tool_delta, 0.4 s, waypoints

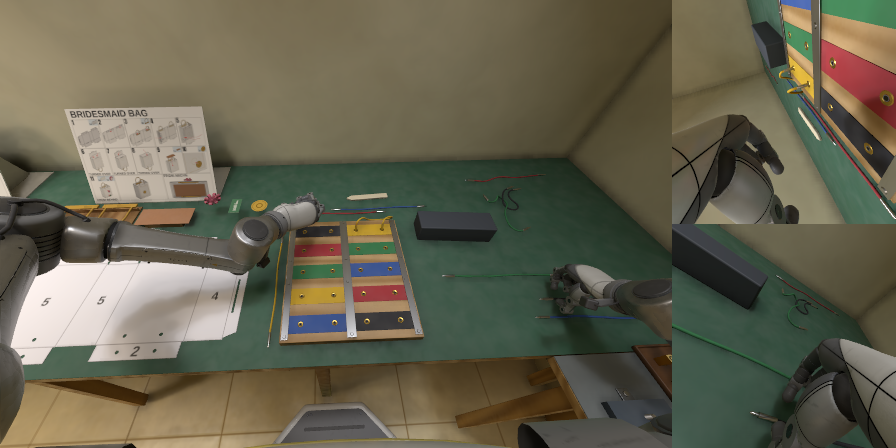R 551 605 291, 1 100 3, 23 -4 97, 12, tips 16 31 122, 18 72 123, 7 47 80, -11 43 71. L -97 506 518, -15 38 91, -99 0 -16, 22, tips 15 -24 123, 17 -78 124, 7 -47 80, -11 -44 71. Base. Head -2 49. Camera 629, 0 75 66, 100 0 0

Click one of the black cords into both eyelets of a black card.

R501500522500499499489t502508500i500493500m500500500r500500500 L500500500500500500501t501499500i500500500m500500499r500500500 B500500500
